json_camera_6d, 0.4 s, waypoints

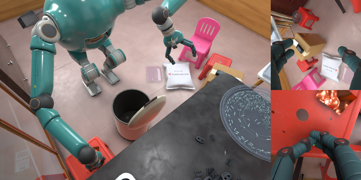R -195 390 862, 2 54 84, 65 -64 40, 0, tips 0 -7 145, 12 -3 144, -12 3 147. L 234 -160 805, 56 64 53, -82 34 46, 88, tips 0 53 146, 12 -52 147, -12 -52 147. Camera 1242, 0 -54 -84
{"right": {"position": [-0.195, 0.390, 0.862], "rotation": [-0.759, -0.542, 0.361, 0.651, -0.644, 0.401], "gripper": 0.000, "thumb": [0.000, -0.007, 0.145], "index": [0.012, -0.003, 0.144], "middle": [-0.012, 0.003, 0.147]}, "left": {"position": [0.234, -0.160, 0.805], "rotation": [-0.116, 0.692, -0.713, -0.822, 0.335, 0.460], "gripper": 0.088, "thumb": [0.000, 0.053, 0.146], "index": [0.012, -0.052, 0.147], "middle": [-0.012, -0.052, 0.147]}}

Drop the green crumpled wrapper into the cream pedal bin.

{"right": {"position": [-0.195, 0.361, 0.821], "rotation": [-0.759, -0.543, 0.360, 0.651, -0.644, 0.401], "gripper": 0.000, "thumb": [0.000, 0.004, 0.140], "index": [0.012, -0.007, 0.142], "middle": [-0.012, -0.007, 0.143]}, "left": {"position": [0.234, -0.161, 0.805], "rotation": [-0.117, 0.692, -0.712, -0.822, 0.335, 0.461], "gripper": 0.088, "thumb": [0.000, 0.053, 0.145], "index": [0.012, -0.052, 0.147], "middle": [-0.012, -0.052, 0.147]}}
